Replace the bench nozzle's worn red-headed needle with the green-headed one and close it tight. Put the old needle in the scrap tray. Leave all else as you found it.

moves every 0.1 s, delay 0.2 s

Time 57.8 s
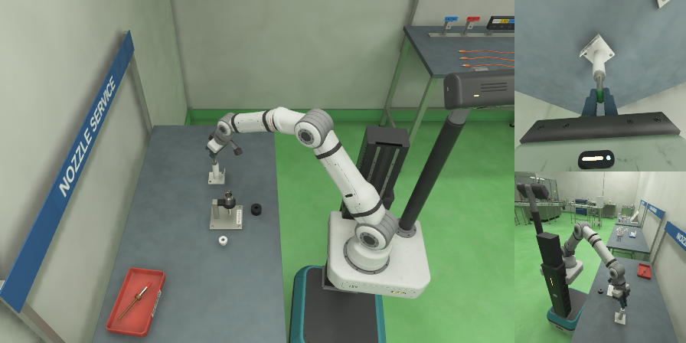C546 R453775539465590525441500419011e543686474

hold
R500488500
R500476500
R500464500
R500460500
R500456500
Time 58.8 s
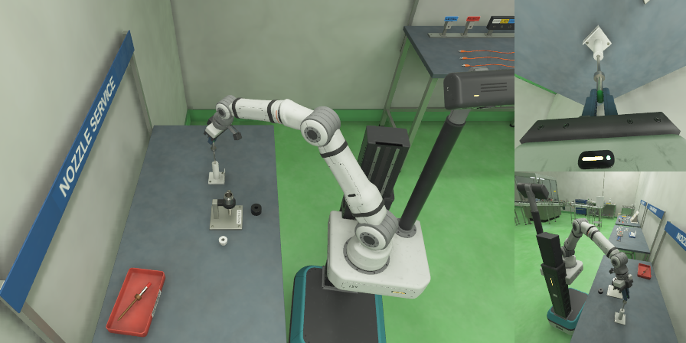C546 R453752539465590525442500419011e548681471

R510466466500493500500
R514481454500494500500
R517492448500495500500
R518499446499495500500
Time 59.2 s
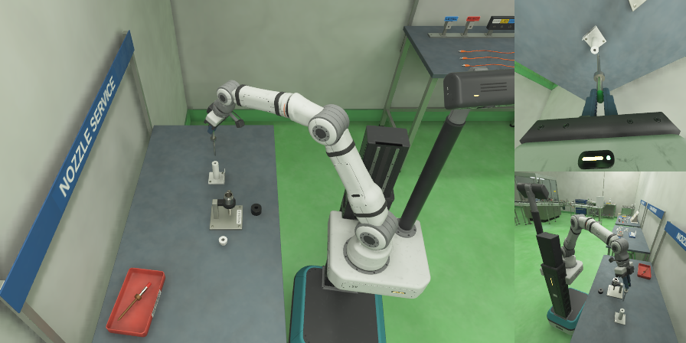C546 R456736529463590523449500414011e556673463

R518500446499494500500
R518500447500494499500
R517500447500495499500
R517501448500495500500
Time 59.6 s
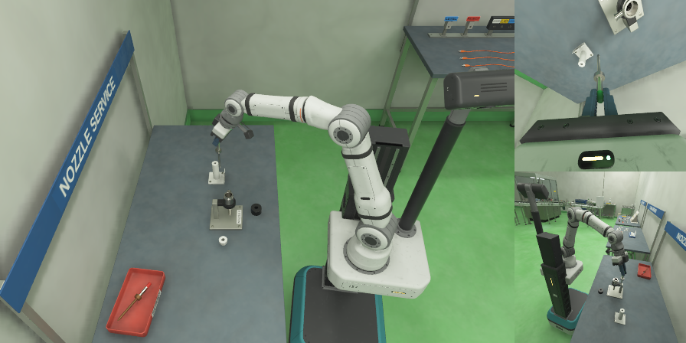C546 R464735508461590519455500411011e568665451

R516503452499495500500
R512507465499496500500
R506510479499497500500
R502508491500498499500
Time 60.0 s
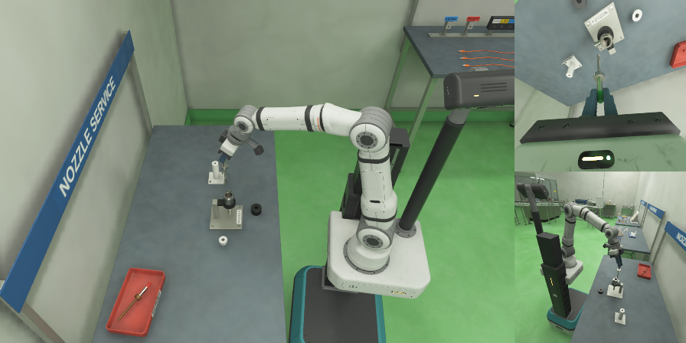C546 R470736487460590517461500408011e577662443

R501503497
hold
hold
R499509500
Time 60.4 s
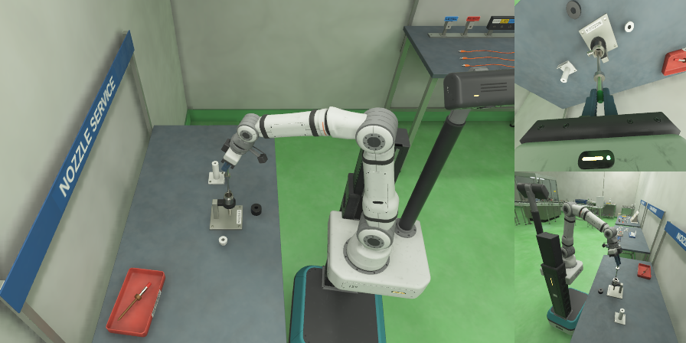C546 R471739484461590516463500407011e578661442

R499519500
R499528500
R500531500
R501534500
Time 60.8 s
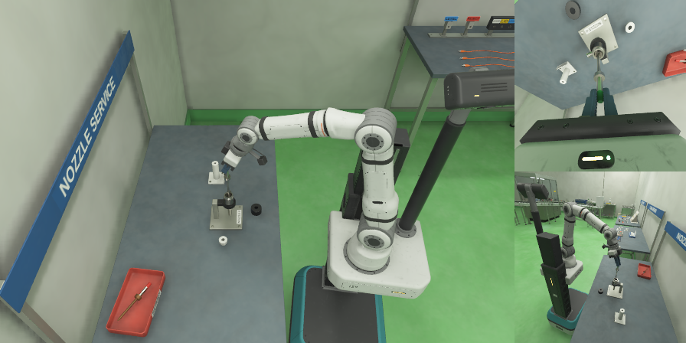C546 R471744484460590516463501407011e576662443

R501536500
R501535500
R501532500
R501527500
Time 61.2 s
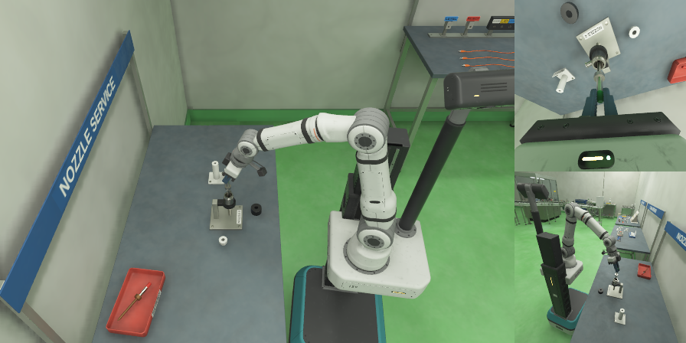C546 R471758484460590516463500407011e571664445

R501522500
R501517500
R501514499
R501508500
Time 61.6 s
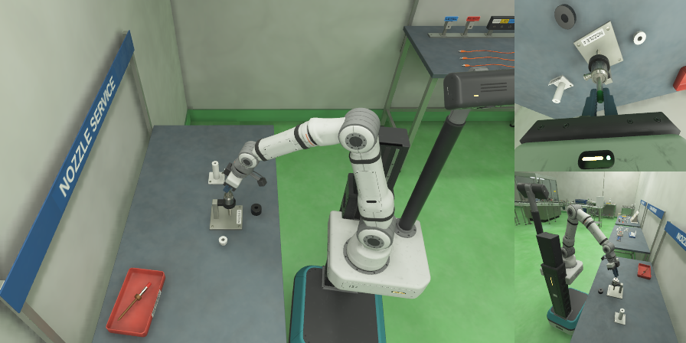C546 R471769484460590516463500407011e567665446

hold
hold
R501500500500500500513
hold
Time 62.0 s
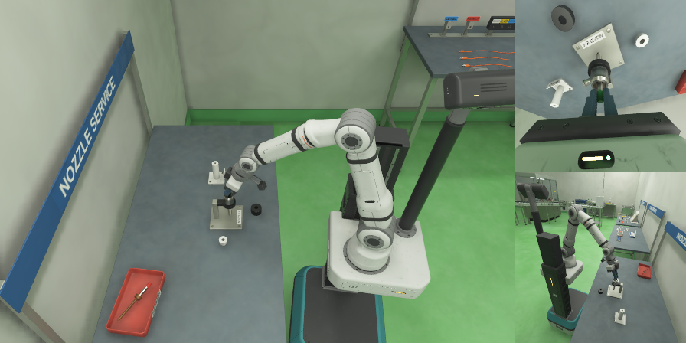C546 R471771484460590516463500407011e566666447

hold
hold
hold
hold
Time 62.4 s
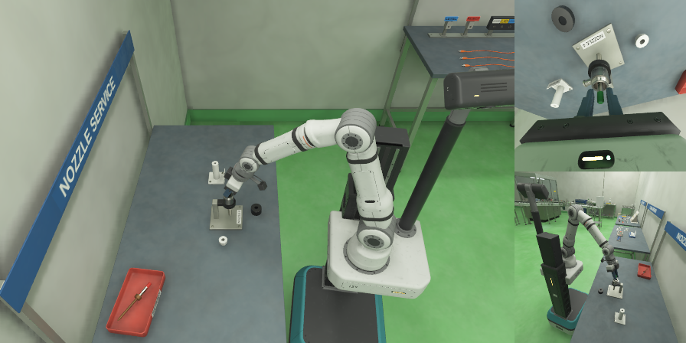C546 R471772484460590516463500407024e566665447

R500498499500500500524
R500488499500499500500
R499478497
R498474483500497499500
R496479465499495499500
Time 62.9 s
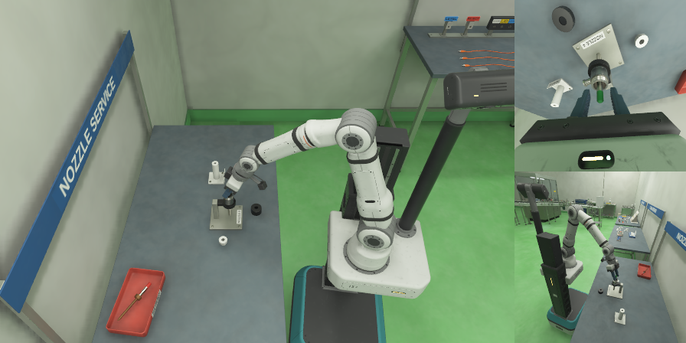C546 R471769484460590516464500407046e568665446

R496494451499494498500
R496510447499494498500
R496528452500494498500
R496540461500493499500
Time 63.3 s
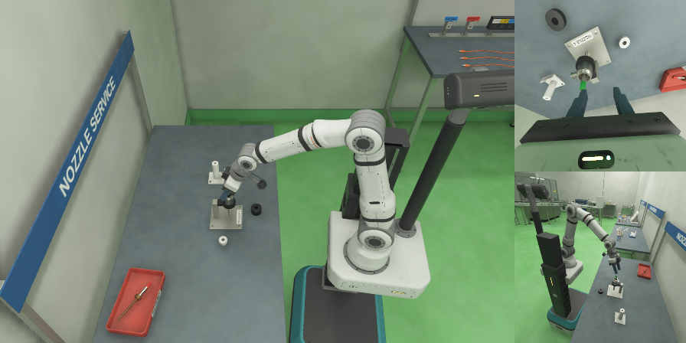C546 R470763469461591513470500405048e570663441

R498550474499493499500
R499554484499494499500
R500554493499495499500
R501550497499495499500
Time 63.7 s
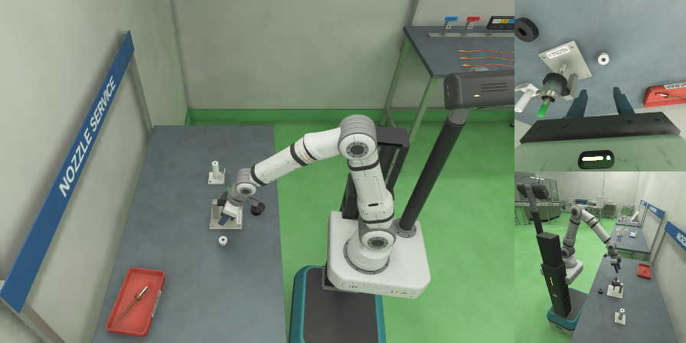C546 R469780455462592509479501402048e560667440

R501538500
R501525500500498499500
R500511500
hold
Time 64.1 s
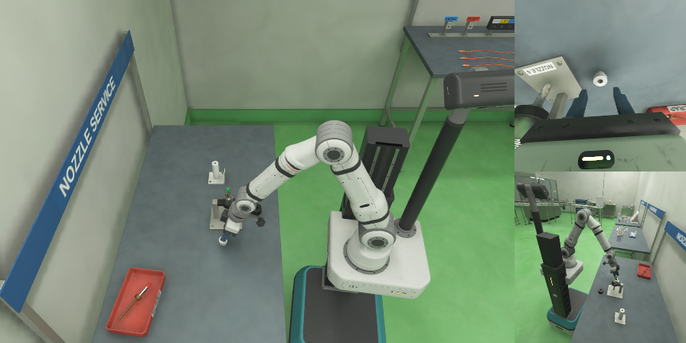C546 R469798454463593506484500401048e549673441

hold
hold
hold
R497509500500500500496
R494518500
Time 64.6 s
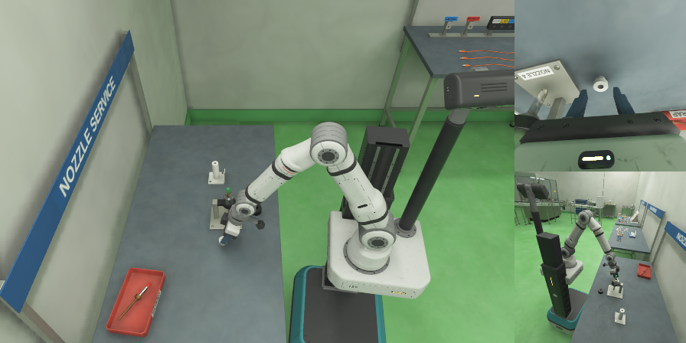C546 R469800454463593506485500401048e548673442

R492520500
R494514501
R498508501
R499503500
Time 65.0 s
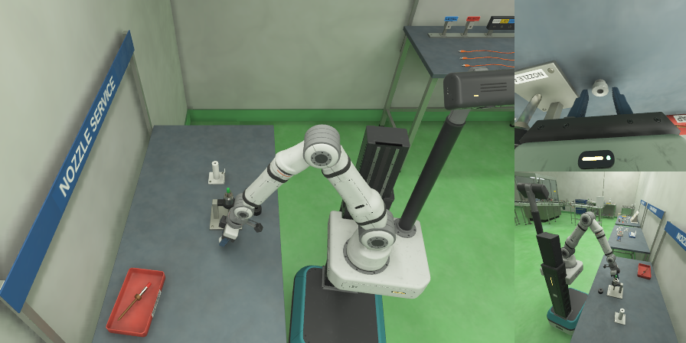C546 R466806454463593506485500401044e542677442

hold
R500499500500500501460
R500500500500500500460
R500500500500500500460
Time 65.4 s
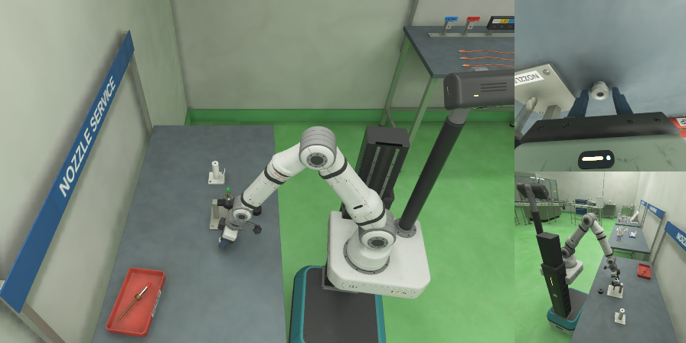C546 R466807454463593506485500401044e541678443

R500500500500500500460
R500500500500500500467
hold
hold
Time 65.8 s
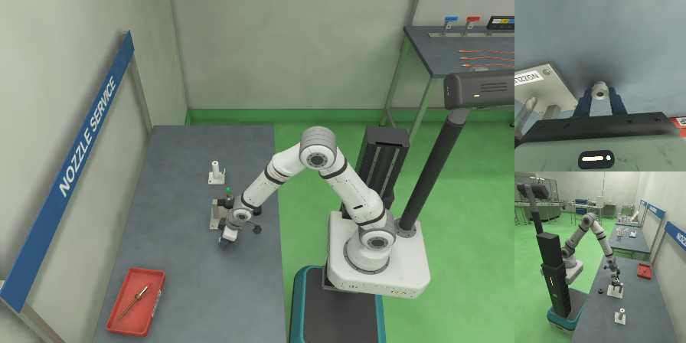C546 R466807454463593506485500401031e541678443

hold
R500490500
R500478500500501500500
R500463500500502500500
R500454500500503500500
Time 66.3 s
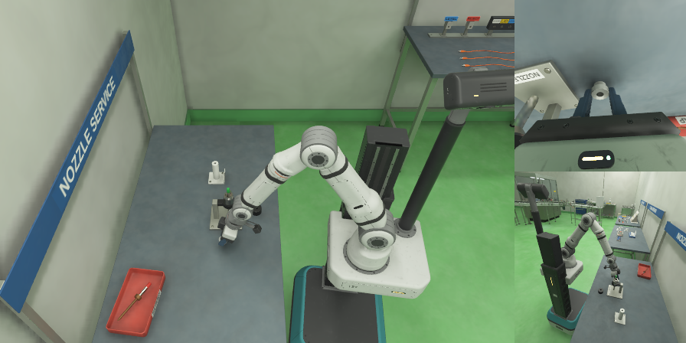C546 R466804454463593506484500401031e544676442

R500449501500504500500
R500447501500505500500
R500447504500505500500
R501448508500505500500
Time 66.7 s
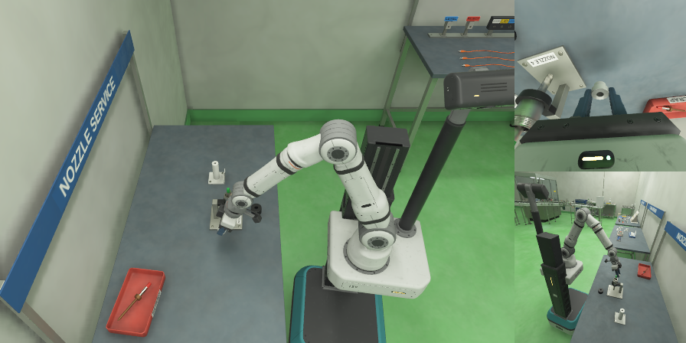C546 R466784454463593508479500402031e557668440

R503452518500505500500
R505456527500505500500
R506465538500506500500
R508476545500506500500
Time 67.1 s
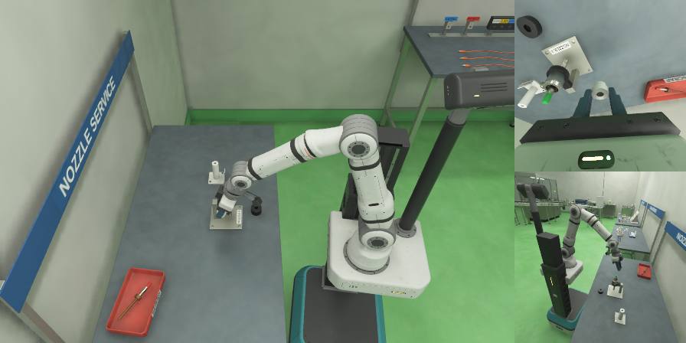C546 R467764461464593510472500404031e568664440

R508488547500505500500
R508496545501504500500
R506505532501503500500
R503509518501503500500
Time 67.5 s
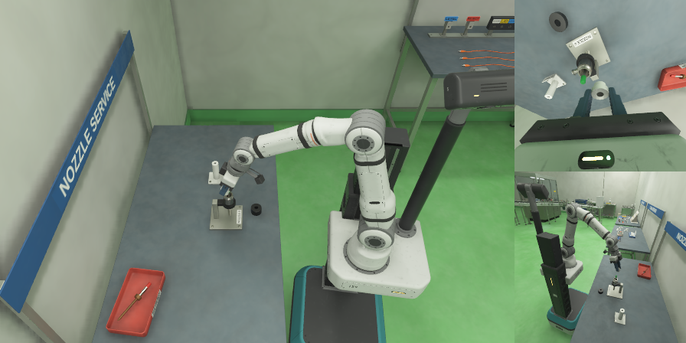C546 R471757479464593513466500406031e571663444

R501508507
hold
hold
hold
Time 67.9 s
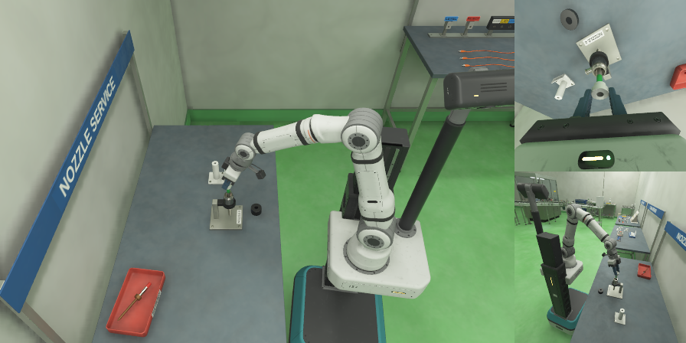C546 R471760484465592514463500407031e569664445

R500506499
R500513499
R500519500499500499500
R500519500499500498500
R500517500499500497500
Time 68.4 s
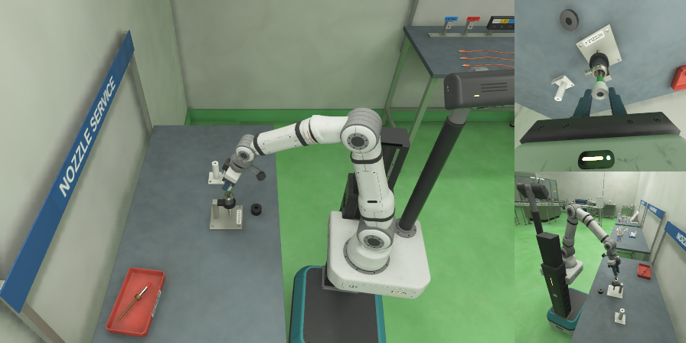C546 R471763484465592514463500407031e567665446

R501514499
R500510500
R500505500
hold
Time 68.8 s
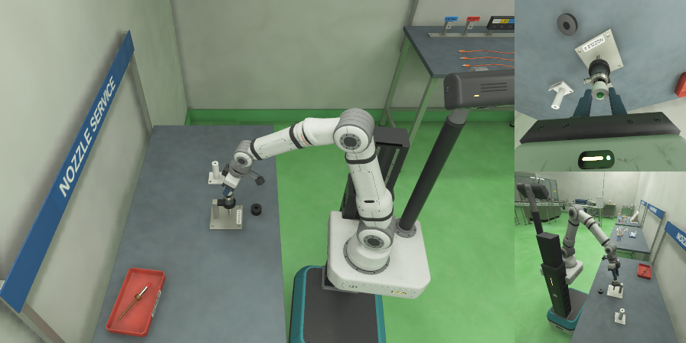C546 R472770484468594513463500407031e564666447

R499500500
hold
R498500501
R499501500500500501500
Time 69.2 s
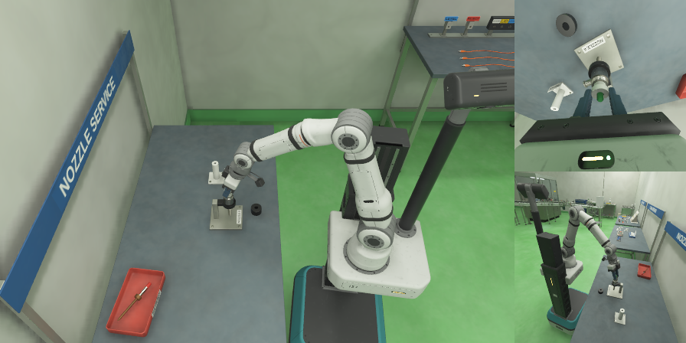C546 R471771484468594513463500407031e563666448

R499501500500500502500
R500502500501500503500
R500504500
R500507500
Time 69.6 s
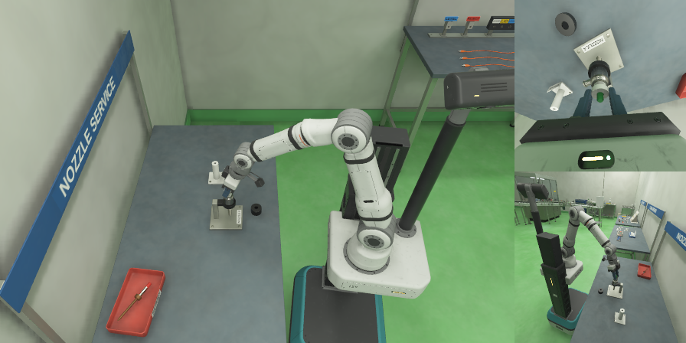C546 R471771484466593513463500407031e564666448

R501507499
R501505499
hold
hold
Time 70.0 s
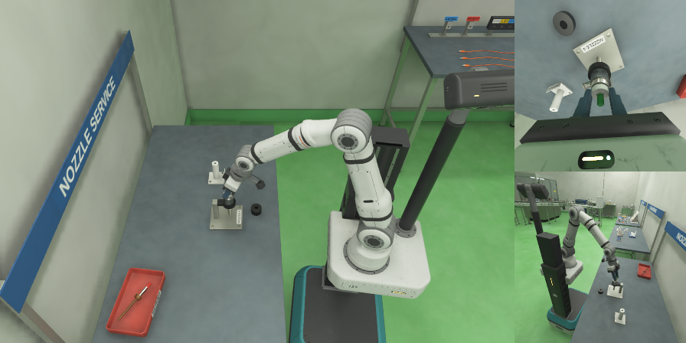C546 R471774484465593514463500407031e563667448

R500501500500500500511
hold
hold
hold
R500498500500500500520
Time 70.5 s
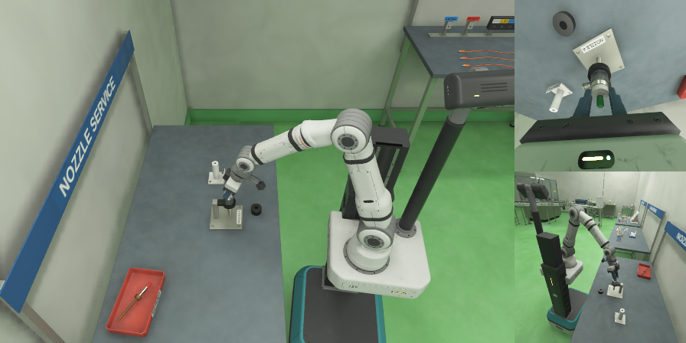C546 R471774484465592514463500407039e563667448

R500489500500499499500
R502478500500496498500
R513470504500490495500
R525469508500485492500
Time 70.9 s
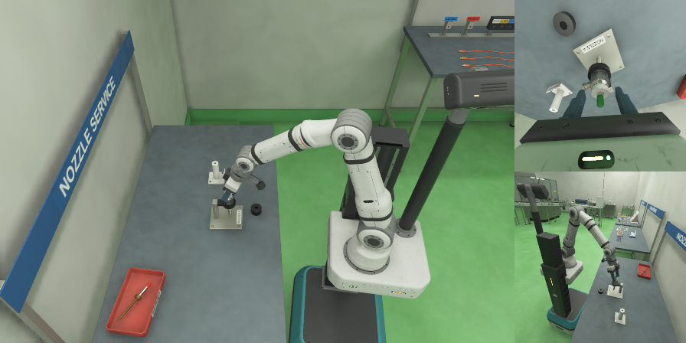C546 R471771484466593514464501407062e565666447

R540485514500481490500
R547506516500480489500
R546528515500479488500
R537542512500478487500
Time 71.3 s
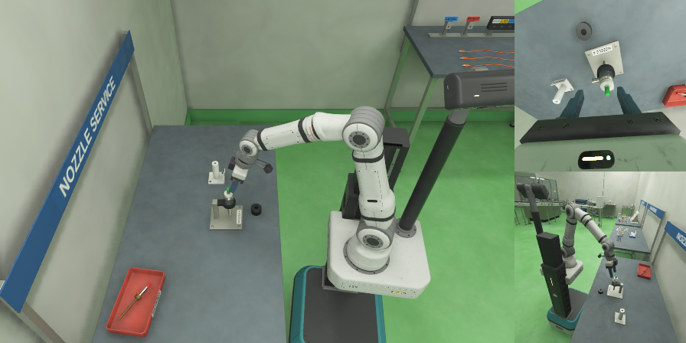C546 R483763487474596507486504401062e573663447

R525552507500479488500
R515555504500480489500
R508554502500483491500
R504550500500485492500
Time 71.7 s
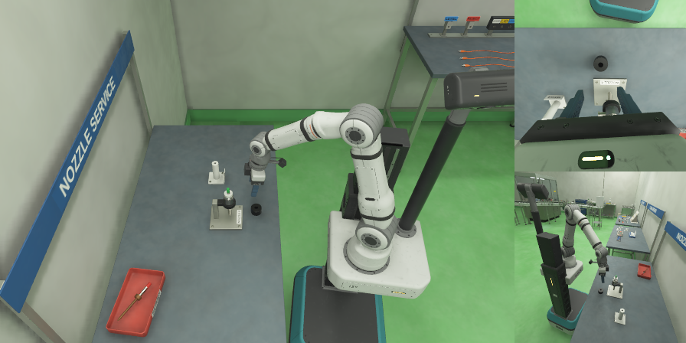C546 R497780492488599501516503401062e565667454

R502538500500489494500
R501524500500493496500
R500511500
hold
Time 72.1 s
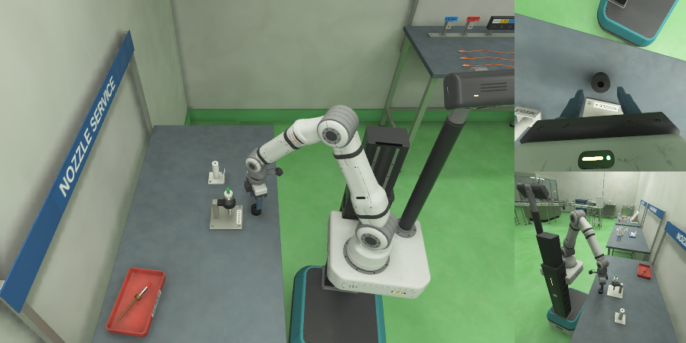C546 R498798492499600500535500406062e554673460

hold
hold
hold
R500507499500500500494
R501515499
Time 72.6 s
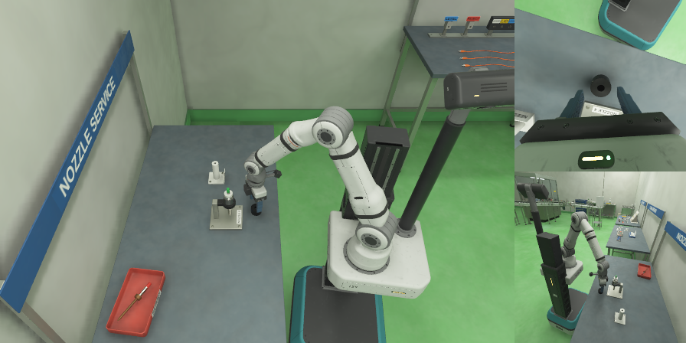C546 R498800492500600500536500407062e553674460

R501521499
R500521500
R500517500
R500512500
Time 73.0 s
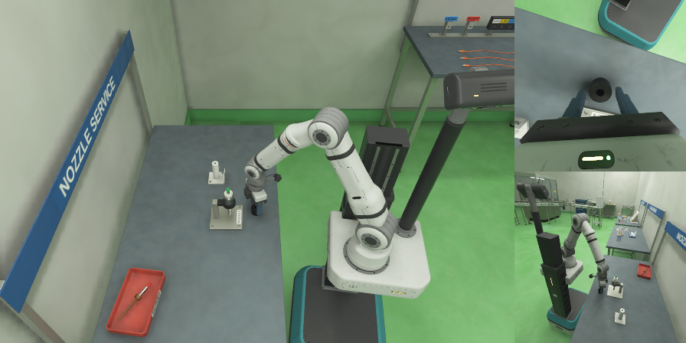C546 R499807492500600500536500407056e549677463

R501506500
R500502500
hold
R500500500500500500460
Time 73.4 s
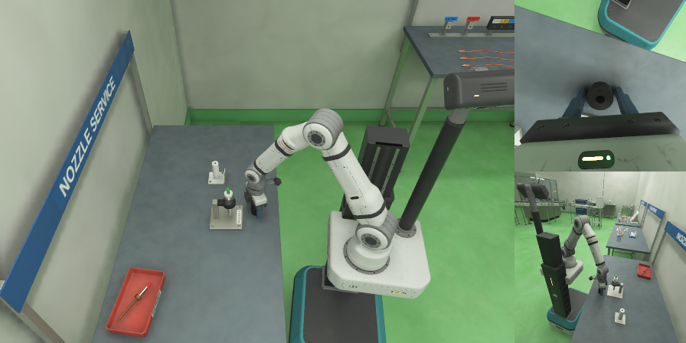C546 R499811492500600500536500407056e547678464

R500500500500500500460
R500500500500500500460
R500499500500500500460
R500499500500500500490
R500499500500500500490
